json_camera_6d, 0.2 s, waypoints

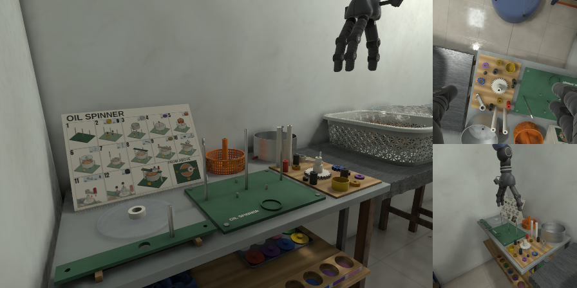R 396 -223 690, 4 97 25, -80 18 -57, 143, tips 0 -84 177, 15 82 179, -15 82 179. Base. Camera 353, -4 -97 -25
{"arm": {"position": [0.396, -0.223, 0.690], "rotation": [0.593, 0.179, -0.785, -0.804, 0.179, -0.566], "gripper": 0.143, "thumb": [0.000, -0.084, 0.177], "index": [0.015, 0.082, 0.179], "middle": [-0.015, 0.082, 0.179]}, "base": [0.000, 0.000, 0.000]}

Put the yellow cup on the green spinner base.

{"arm": {"position": [0.391, -0.141, 0.712], "rotation": [0.857, 0.092, -0.507, -0.513, 0.242, -0.824], "gripper": 0.116, "thumb": [0.000, -0.072, 0.177], "index": [0.015, 0.065, 0.179], "middle": [-0.015, 0.065, 0.179]}, "base": [0.000, 0.000, 0.000]}
